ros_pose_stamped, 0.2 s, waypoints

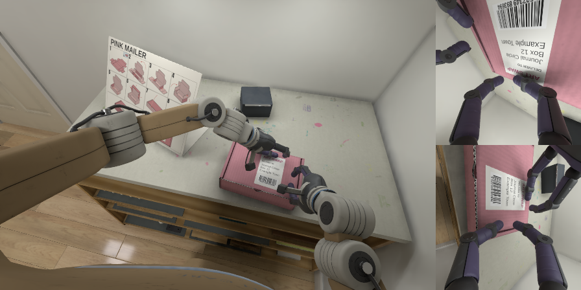R 417 -107 105, 64 22 -73, 76 -4 65, 16, tips 0 -17 146, 0 16 147. L 504 -61 93, 29 -64 -71, 21 77 -60, 16, tips 0 17 146, 0 -16 147. Base. Head 16 53. Camera 84 19 653, 58 17 -80, 27 -96 0
right_pose: {position: {x: 0.4168, y: -0.1073, z: 0.1048}, orientation: {x: 0.644, y: 0.673, z: 0.323, w: 0.169}}
right_gripper: {position: 0.0161}
right_thumb: {thumb_x: 0.0000, thumb_y: -0.0169, thumb_z: 0.1457}
right_index: {index_x: 0.0000, index_y: 0.0158, index_z: 0.1468}
left_pose: {position: {x: 0.5036, y: -0.0612, z: 0.0933}, orientation: {x: 0.051, y: 0.923, z: -0.338, w: 0.177}}
left_gripper: {position: 0.0156}
left_thumb: {thumb_x: 0.0000, thumb_y: 0.0165, thumb_z: 0.1459}
left_index: {index_x: 0.0000, index_y: -0.0157, index_z: 0.1470}
base: {forward: 0.0000, left: 0.0000, turn_left: 0.000}
head: {pan: 0.278, tilt: 0.927}

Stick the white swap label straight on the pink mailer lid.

right_pose: {position: {x: 0.4198, y: -0.1156, z: 0.0861}, orientation: {x: 0.642, y: 0.674, z: 0.325, w: 0.169}}
right_gripper: {position: 0.0173}
right_thumb: {thumb_x: 0.0000, thumb_y: -0.0177, thumb_z: 0.1457}
right_index: {index_x: 0.0000, index_y: 0.0155, index_z: 0.1468}
left_pose: {position: {x: 0.5040, y: -0.0558, z: 0.0829}, orientation: {x: 0.044, y: 0.926, z: -0.330, w: 0.178}}
left_gripper: {position: 0.0446}
left_thumb: {thumb_x: 0.0000, thumb_y: 0.0461, thumb_z: 0.1499}
left_index: {index_x: 0.0000, index_y: -0.0156, index_z: 0.1470}
base: {forward: -0.0001, left: -0.0001, turn_left: -0.001}
head: {pan: 0.276, tilt: 0.926}
